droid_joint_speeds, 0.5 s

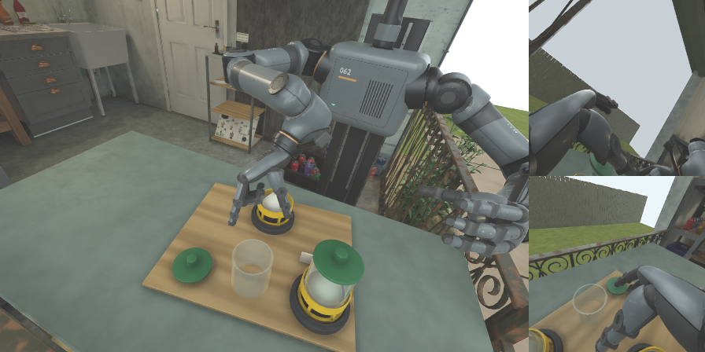R joints 78 38 -63 85 -135 86 -65, 657 -4 938, 28 33 -90, 68 -73 -5, 67, tips 17 -10 123, 29 102 125, 6 43 74, -13 40 66. L joints -2 64 -9 111 11 21 124, 573 252 1072, 29 -96 -1, -88 -26 -39, 96, tips 17 13 122, 29 -106 124, 6 -107 125, -18 -107 121. Torso joints 576. Camera 947 170 1286, -69 -41 -60, -57 82 9

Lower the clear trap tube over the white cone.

[0.04, -0.20, -0.04, -0.41, -0.06, -0.22, -0.17, 0.30, 0.000, 0.000, 0.000, 0.000, 0.000, 0.000, 0.000, 0.000, 0.000, 0.000, 0.000, 0.000, 0.00, 0.00, 0.00, 0.00, 0.00, 0.00, 0.00, 0.00, 0.000, 0.000, 0.000, 0.000, 0.000, 0.000, 0.000, 0.000, 0.000, 0.000, 0.000, 0.000, 0.000]
